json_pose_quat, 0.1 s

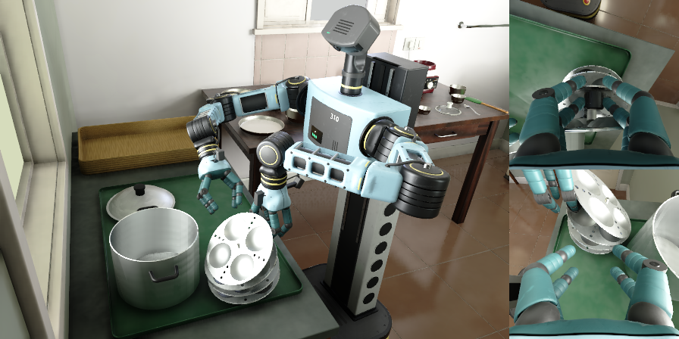R 485 73 155, 0 74 -68, 100 0 0, 50, tips 19 -33 131, 19 33 131, -19 33 131, -19 -33 131. L 424 212 148, 0 1 -100, -14 99 0, 22, tips 19 19 131, 19 -19 131, -19 -20 131, -19 20 131. Base. Camera 848 902 767, -42 -77 -49, -89 45 4
{"right": {"position": [0.485, 0.073, 0.155], "rotation": [0.283, -0.646, -0.649, -0.285], "gripper": 0.050, "thumb": [0.019, -0.033, 0.131], "index": [0.019, 0.033, 0.131], "middle": [-0.019, 0.033, 0.131], "ring": [-0.019, -0.033, 0.131]}, "left": {"position": [0.424, 0.212, 0.148], "rotation": [0.002, -0.070, 0.998, 0.002], "gripper": 0.022, "thumb": [0.019, 0.019, 0.131], "index": [0.019, -0.019, 0.131], "middle": [-0.019, -0.020, 0.131], "ring": [-0.019, 0.020, 0.131]}, "base": [0.000, 0.000, 0.000]}

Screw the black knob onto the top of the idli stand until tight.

{"right": {"index": [0.019, 0.033, 0.132]}, "left": {"position": [0.415, 0.211, 0.143], "rotation": [0.000, -0.071, 0.997, 0.003], "middle": [-0.019, -0.005, 0.127], "ring": [-0.019, 0.006, 0.127]}}
